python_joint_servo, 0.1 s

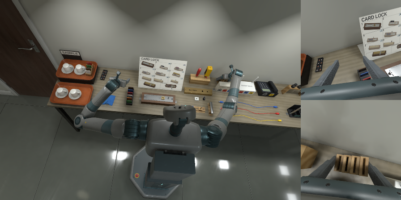R joints 54 35 -15 48 -139 78 -20, 810 -562 40, 42 5 -91, 12 -99 0, 103. L joints 16 60 -1 135 53 -80 -149, 578 385 222, 74 -14 -66, -19 -98 0, 88. Torso joints 700. Base. Camera -283 165 1427, 49 -2 -87, 7 -100 6
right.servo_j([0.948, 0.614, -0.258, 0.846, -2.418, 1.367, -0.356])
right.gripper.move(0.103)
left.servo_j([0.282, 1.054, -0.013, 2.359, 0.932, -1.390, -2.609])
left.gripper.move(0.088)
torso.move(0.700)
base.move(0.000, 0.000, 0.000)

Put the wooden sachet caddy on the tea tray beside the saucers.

right.servo_j([0.971, 0.653, -0.253, 0.961, -2.403, 1.487, -0.303])
right.gripper.move(0.093)
left.servo_j([0.281, 1.055, -0.012, 2.360, 0.932, -1.390, -2.609])
